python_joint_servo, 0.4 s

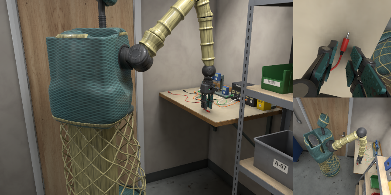R joints 148 27 -40 133 25 -7 61, 374 -555 40, -1 1 -100, -73 68 1, 27. Torso joints 689. Base. Camera -1254 -851 564, 88 39 -28, 40 -92 -2
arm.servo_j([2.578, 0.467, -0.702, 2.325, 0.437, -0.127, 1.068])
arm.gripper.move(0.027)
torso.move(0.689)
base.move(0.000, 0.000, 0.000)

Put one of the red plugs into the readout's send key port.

arm.servo_j([2.553, 0.508, -0.681, 2.319, 0.440, -0.084, 1.063])
arm.gripper.move(0.025)
